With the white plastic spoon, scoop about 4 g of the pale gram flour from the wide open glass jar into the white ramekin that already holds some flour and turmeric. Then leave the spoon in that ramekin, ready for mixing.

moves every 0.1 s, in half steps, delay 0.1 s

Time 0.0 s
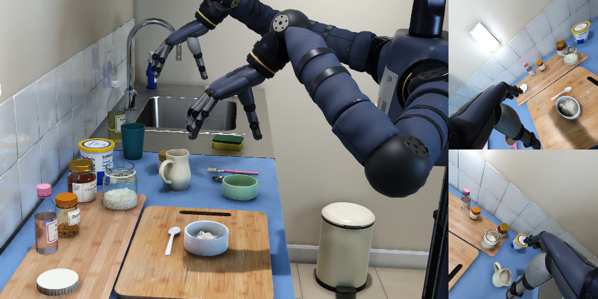C519 R477576622500600500400500503096t515488623i521606624m504606625r487607622l472604602e539553689 L505582523500600500600500497096t515512623i521394624m504394625r487393622l472396602e569575464

hold
Lm500502500
Li498500500m500519499r500511501l500502501
Li496500500m500544485r500542494l502524507
Li495500500m501554462r502563467l506554496
Lm502540457r503550448l507560468
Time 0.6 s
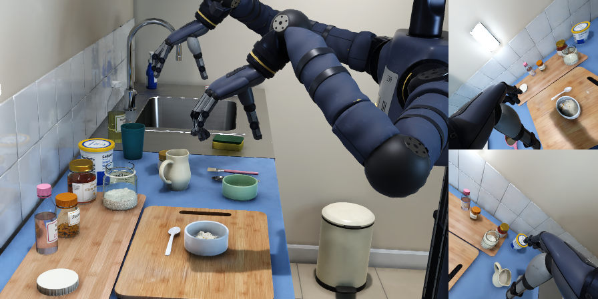C519 R477576622500600500400500503096t515488623i521606624m504606625r487607622l472604602e539553689 L505582523500600500600500498080t515512623i517394624m504440608r488439612l474425609e569575464

Li498500500m502516470l505537455
Lm501504488l501510466
Lm500501494l500500486
Lt500499500i500501500m500500496r500499495l500499494
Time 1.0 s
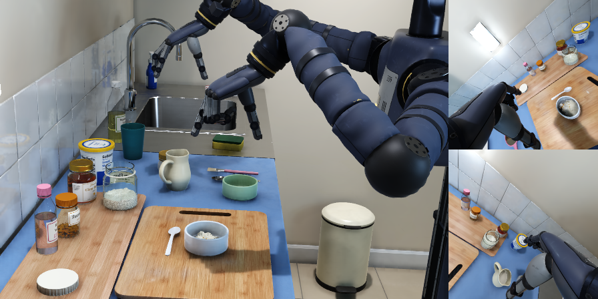C519 R477576622500600500400500503096t515488623i521606624m504606625r487607622l472604602e539553689 L505582523500600500600500498072t515512623i515395624m506456578r490461570l478462563e569575464

R501500502 L491510504500506500500t500491501i500509501m500500497
R502498506 L477526508500514500500t500486501i500512501
R502498513 L463540513500520500500t500486499i500515495
R505498521 L453550517500526500500t500488493i500514489
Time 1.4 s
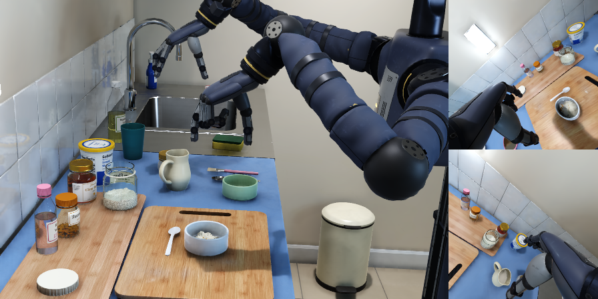C519 R477576623500600500400500503096t515488623i521606624m504606625r487607622l472604602e540553690 L501587524500600500599500488051t515499624i515409624m506456575r490460566l479461560e568578465

R505498528 L453558520500528500500t500487485i500513483
R506496534 L455562518500528500500t501490485i501511488
R508494538 L456562517501526502500t501489489i501510494
R509494542 L458564516501524502500t501489495i501510499
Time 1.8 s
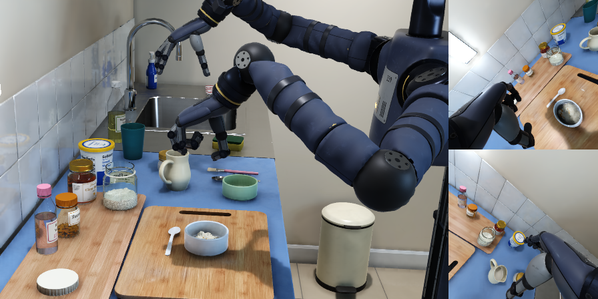C519 R479575630500600500400500503096t515488623i521606624m504606625r487607622l472604602e543553695 L490601528501600500595499468028t516484608i516426608m506456575r490460566l479461560e565584468

R510494547 L462566516501522502500t501490498i501505500
R509494549 L465570516501520502500t500498500i500504500
R510494551 L471570517499516503500t500501500i500502500
R510494551 L477570516498514501500t500501500
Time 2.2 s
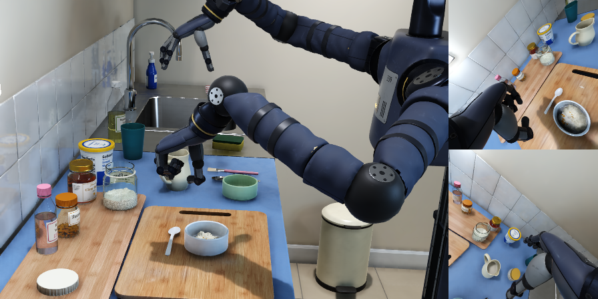C519 R481574641500600500400500503096t515488623i521606624m504606625r487607622l472604602e549554703 L482616532500600500589500454017t517477606i517432608m506457575r490460566l479461560e563591472

R510494551 L483568514500512500500t500497500i500501500
R510494551 L483566511500510500500t500498500
R511494548 L486568512500508500500t500496499i501506498m500500498r500500499l500500499
R510494547 L488568511501506502500t500498500i500501500m500500499r499500500l501500500
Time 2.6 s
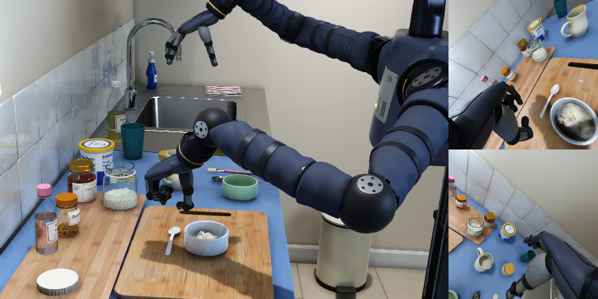C519 R483573652500600500400500503096t515488623i521606624m504606625r487607622l472604602e555555710 L479631535501600500584499446014t517474606i517434607m506457574r490460566l479461560e562597476

R507494543 L491562508501504502500t501495499i501504499m500500499r500500499l500500499
R508494538 L497554507t500500501i499497501m500500501r500500501l500500501
R508496533 L498544504500502500500t500501500e502510503
R507496529 L498536501
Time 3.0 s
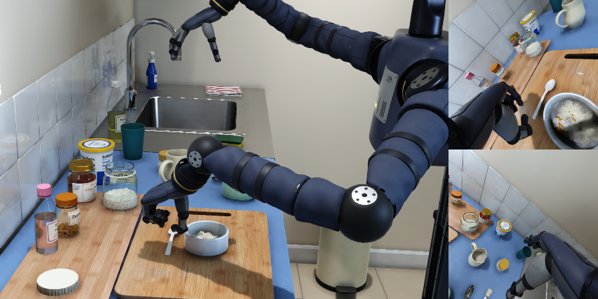C519 R485571661500600500400500503096t515488623i521606624m504606625r487607622l472604602e560556714 L477644536501600500583500444012t517472606i517434608m506457574r490460566l478461560e562601478

R505496521 L501532502
R502498513 L501532502r500500499l500500499
L501524502
R501500502 L500510500
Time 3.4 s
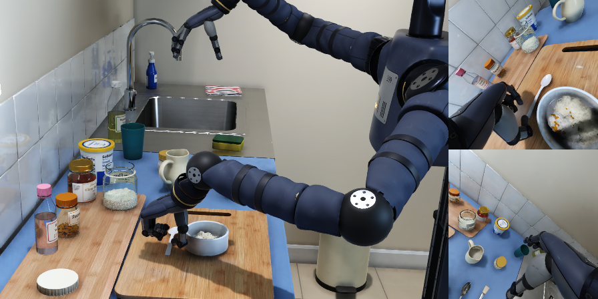C519 R485571664500600500400500503096t515488623i521606624m504606625r487607622l472604602e562556715 L477650537501600500583500444013t517473606i517433608m506457574r490460566l478461559e563603479

hold
hold
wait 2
L500500500
L501506502500496500500
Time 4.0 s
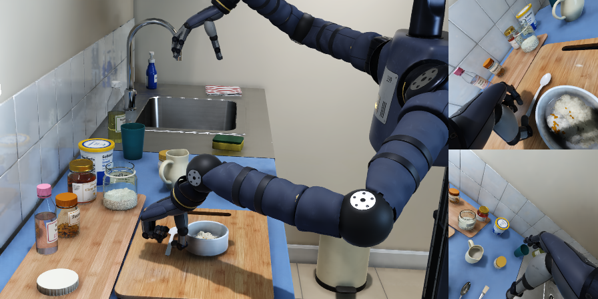C519 R486571664500600500400500503096t515488623i521606624m504606625r487607622l472604602e562556715 L477650537500600500583500444013t517473606i517433608m506457574r490460566l478461559e563603479

L501510502500492500500
L503510501500490500500
L503510501498490501500
L502512499500490500500
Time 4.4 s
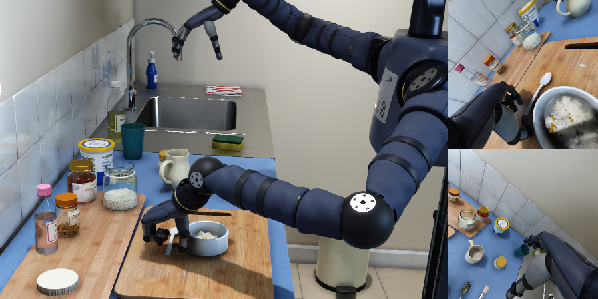C519 R486571664500600500400500503096t515488623i521606624m504606625r487607622l472604602e562556715 L478653537500600500587500450013t517473606i517433608m506457574r490460566l478461559e564604479

L500510500500492500500
L500508500
L500508500
L502508499
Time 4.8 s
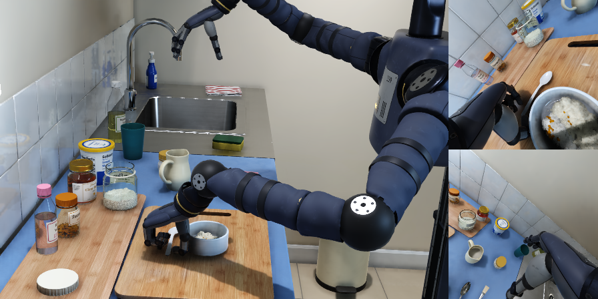C519 R486571664500600500400500503096t515488623i521606624m504606625r487607622l472604602e562556715 L477655537500600500588500453013t517473606i517433608m506457574r490460566l478461559e564606479

L502506499
L500506500
L500508500
L500510500
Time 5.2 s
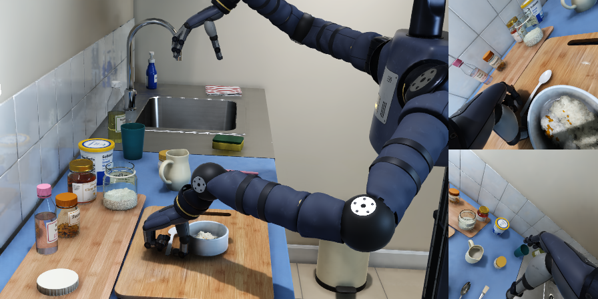C519 R486571664500600500400500503096t515488623i521606624m504606625r487607622l472604602e562556715 L477656537500600500588500453013t517473606i517434607m506457574r490460566l478461559e564606480

L502510499i500500501
L502500499
hold
hold
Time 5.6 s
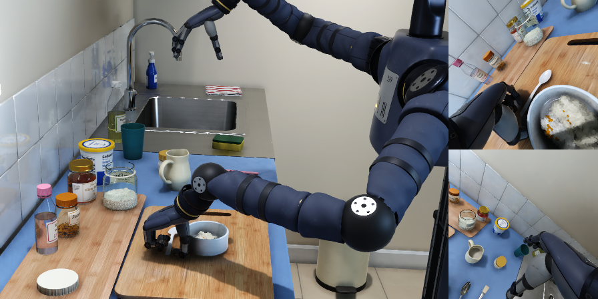C519 R486571664500600500400500503096t515488623i521606624m504606625r487607622l472604602e562557715 L477655537500600500588500453013t517473606i518434607m506457574r490460566l478461559e564606479

hold
hold
L500502500
L498502501500496500500
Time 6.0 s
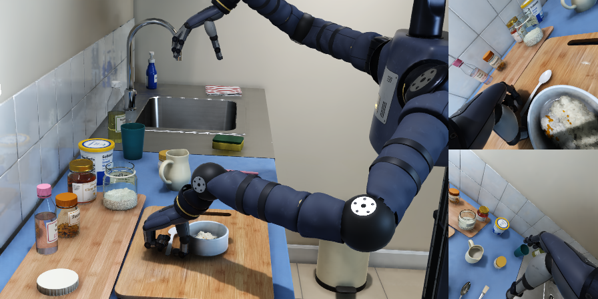C519 R486571664500600500400500503096t515488623i521606624m504606625r487607622l472604602e562556715 L477655537500600500588500453013t517473606i518434607m506457574r490460566l478461559e564606479

L494500502500490500500
L489500502500484500500i499499501
L485500503500482500500
L483500504500484500500i499498501
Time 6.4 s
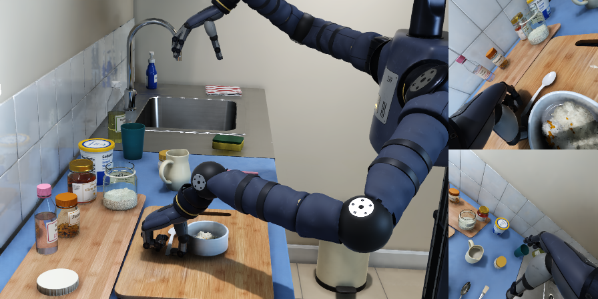C519 R486571664500600500400500503096t515488623i521606624m504606625r487607622l472604602e562556715 L475655537500600500593500464012t517473606i517434607m506457574r490460566l478461559e563607481

L484500501500486500500
L486500500500490500500
L486500500500494500500
L487500502
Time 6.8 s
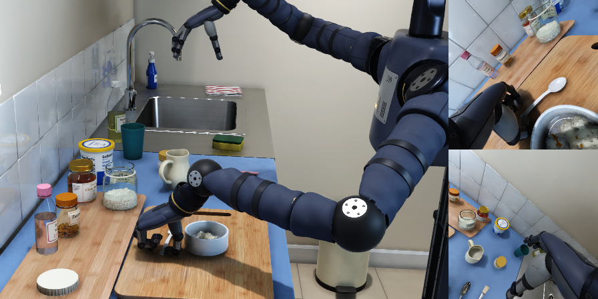C519 R486571664500600500400500503096t515488623i521606624m504606625r487607622l472604602e562556715 L472655538500600500595500470013t517473606i517433608m506457574r490460566l478461559e561608484

L488500503
L494502502
L502502499500498500500
L509500496
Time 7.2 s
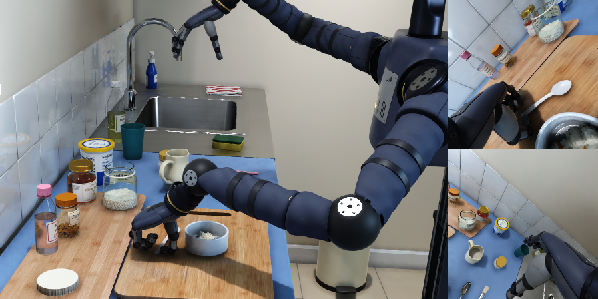C519 R486571664500600500400500503096t515488623i521606624m504606625r487607622l472604602e562556715 L471655538500600500596500471013t517473606i517433608m506457574r490460566l478461559e560608485

L516500494
L514502496
L508504497
Li500501500
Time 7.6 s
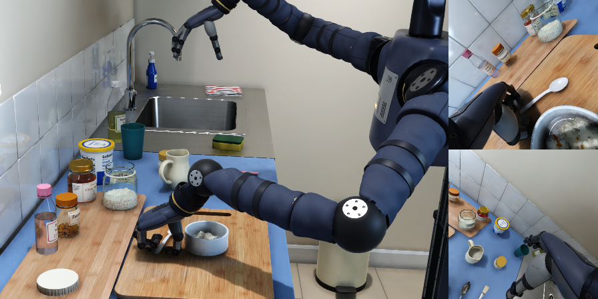C519 R486571664500600500400500503096t515488623i521606624m504606625r487607622l472604602e562556715 L473655537500600500596500471013t517473606i517432608m506457574r490460566l478461559e562608483

hold
hold
Lt500496500i500504500
Li501505500
L504502499t501496500i501505500
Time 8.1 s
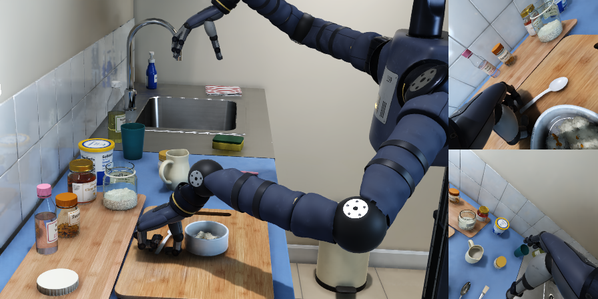C519 R486571664500600500400500503096t515488623i521606624m504606625r487607622l472604602e562556715 L473655537500600500596500471009t517470606i518436608m506457574r490460566l478461559e562608483

Li501505500
L500502500t500498500i500505500
Lt500498500i500504500
Lt500497500i500504500
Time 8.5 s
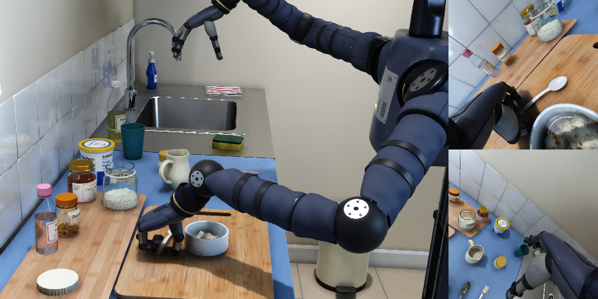C519 R486571664500600500400500503096t515488623i521606624m504606625r487607622l472604602e562556715 L474655537500600500596500471003t518467606i518441607m506457574r490460566l478461559e562608483

Lt500497500i501504500
Lt500497500i501504500
Lt500497500i500502501
Lt500500499i500501499
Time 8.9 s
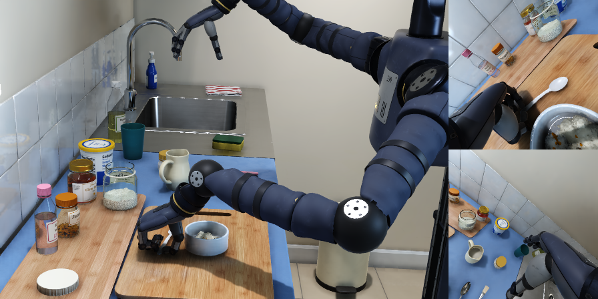C519 R486571664500600500400500503096t515488623i521606624m504606625r487607622l472604602e562556715 L473655537500600500596500471000t518465607i519444608m506457574r490460566l478461559e562608483

L502502499t500498498i500503498m500500497r500500498l501499498
Lr500500497
Lt500497499i500504499m500500497r500500497l501499497
Lm500500497r500500497
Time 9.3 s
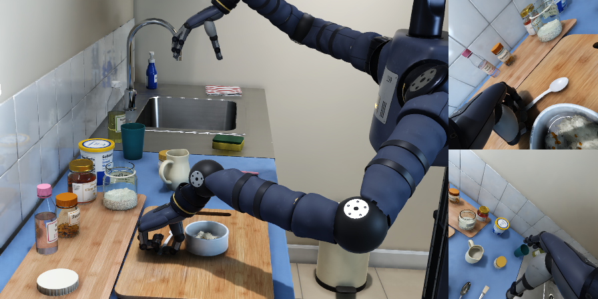C519 R486571664500600500400500503096t515488623i521606624m504606625r487607622l472604602e562556715 L474655537500600500596500471000t517465606i519444607m506457571r490460563l479460557e562608483

Lm500500497r500500497l500500498
Lt501497499m500500497r500500497l500500498
Lm500500497l500500498
hold
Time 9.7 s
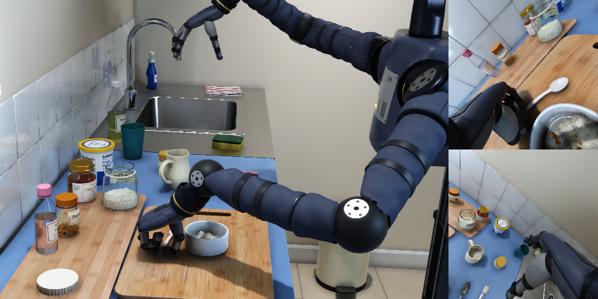C519 R486571664500600500400500503096t515488623i521606624m504606625r487607622l472604602e562556715 L474655537500600500596500471000t518465606i519444608m506456567r490460560l479460554e562608483

L500500500m500499498r500499498l500499498
L500496500
L500490500
L500484500m500500499r500498499
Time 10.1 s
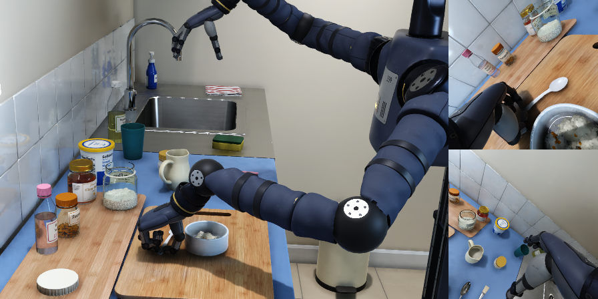C519 R486571664500600500400500503096t515488623i521606624m504606625r487607622l472604602e562556715 L474655537500600500596500471000t518465606i519445608m506456565r490459558l478459552e562608483

L500480500
L500476500t500496499i501504498
L500474500
L500470500
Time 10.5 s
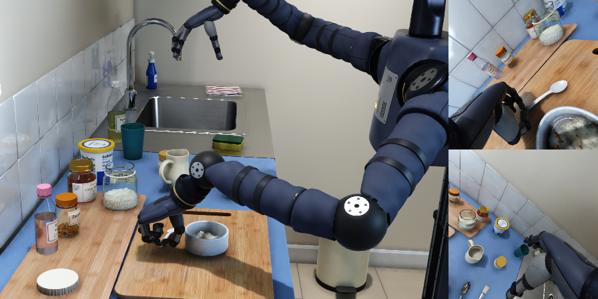C519 R486571664500600500400500503096t515488623i521606624m504606625r487607622l472604602e562556715 L474650537500600500596500471000t518464606i519445608m506456565r490458557l478459552e562606482

L498466501
L500478500
hold
L500500500
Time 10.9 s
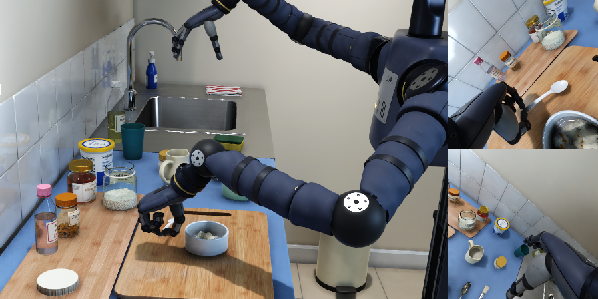C519 R486571664500600500400500503096t515488623i521606624m504606625r487607622l472604602e562556715 L474645537500600500596500471000t518464606i519445608m506456565r490458557l478459552e561605481

hold
L498496501497500499500i501505497r499500500
L491474508491502501500t500496498m500500499l500500499
L482450517484506506500t500495498r500499499
L473430528478510507500m500499499r500499499
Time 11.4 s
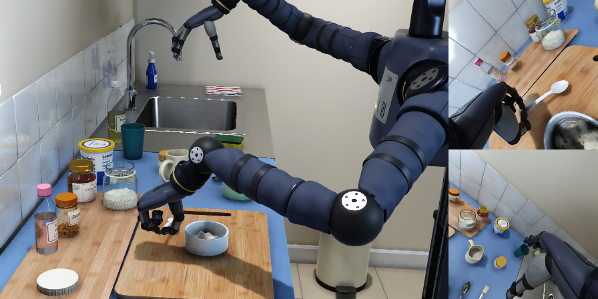C519 R486571664500600500400500503096t515488623i521606624m504606625r487607622l472604602e562556715 L472641538499600496595500470000t518465607i519445608m506456564r490458557l478459552e557603483

L466418535472514509500
L461414543469516511500
L457420548469514511500
L456430553467514512500
